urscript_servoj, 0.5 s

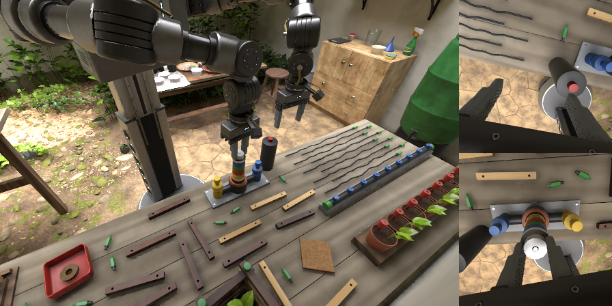R joints 93 -9 -111 70 -71 10 -3, 530 36 181, 0 0 -100, -11 -99 0, 30. L joints 102 31 -121 95 -64 8 -44, 550 274 200, 0 0 -100, -28 -96 0, 90. Torso joints 863. Camera 864 -337 627, -53 52 -67, 70 71 0
servoj([1.6235, -0.1602, -1.9382, 1.2284, -1.2306, 0.1739, -0.0559]) # right
rq_move(186) # right
servoj([1.7723, 0.5456, -2.1119, 1.6493, -1.1228, 0.1391, -0.7661]) # left
rq_move(47) # left
set_torso([0.863])

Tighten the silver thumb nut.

servoj([1.6176, -0.1578, -1.9257, 1.2274, -1.2412, 0.1629, 1.1321]) # right
rq_move(204) # right
servoj([1.7733, 0.5450, -2.1114, 1.6490, -1.1237, 0.1401, -0.7659]) # left
